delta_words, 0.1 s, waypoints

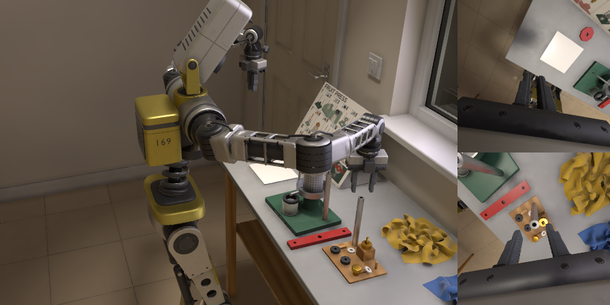R 398 846 1314, 0 100 0, 100 0 0, 42. L 88 752 1892, 0 100 0, 61 0 -79, 12. Base. Camera 1074, 0 48 88, 100 1 0

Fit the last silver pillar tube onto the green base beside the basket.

R down 5 ccw 1 L left 1 up 1 tipaway 0 B500500500
